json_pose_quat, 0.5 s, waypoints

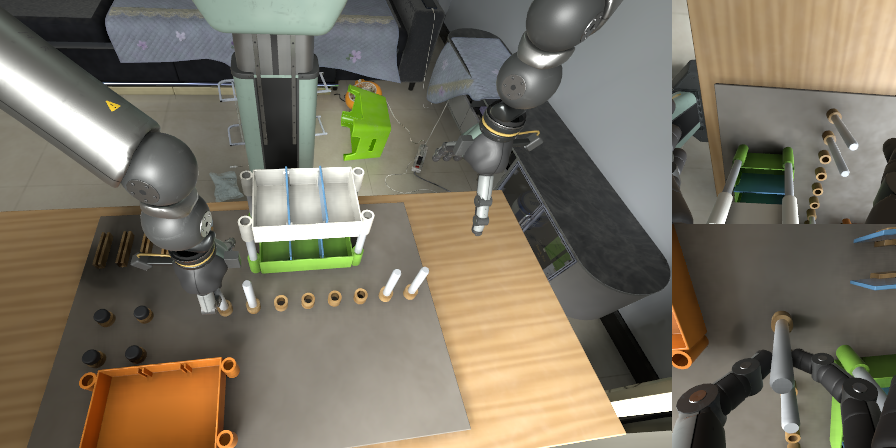R 514 -123 874, -4 0 -100, -100 1 4, 11, tips 0 -17 145, 23 96 135, 0 12 147, -23 95 136. L 399 339 985, 0 0 -100, 100 0 0, 126, tips 0 89 136, 23 -88 138, 0 -88 138, -23 -88 138. Base. Camera 778 10 1458, -55 14 -82, 12 99 9
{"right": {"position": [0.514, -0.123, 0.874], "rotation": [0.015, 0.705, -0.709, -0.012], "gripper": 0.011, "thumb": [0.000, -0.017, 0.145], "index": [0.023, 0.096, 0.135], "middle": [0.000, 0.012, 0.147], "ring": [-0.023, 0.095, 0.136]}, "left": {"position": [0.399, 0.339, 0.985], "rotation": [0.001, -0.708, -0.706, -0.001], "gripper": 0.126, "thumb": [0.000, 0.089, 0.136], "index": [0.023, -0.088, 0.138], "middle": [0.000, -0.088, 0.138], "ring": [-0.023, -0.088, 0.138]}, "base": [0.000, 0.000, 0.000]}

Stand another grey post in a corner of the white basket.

{"right": {"position": [0.514, -0.123, 0.924], "rotation": [0.016, 0.705, -0.709, -0.012], "gripper": 0.000, "thumb": [0.000, -0.005, 0.141], "index": [0.023, 0.087, 0.142], "middle": [0.000, -0.004, 0.140], "ring": [-0.023, 0.085, 0.142]}, "left": {"rotation": [0.000, -0.705, -0.710, -0.002], "thumb": [0.000, 0.090, 0.136]}}
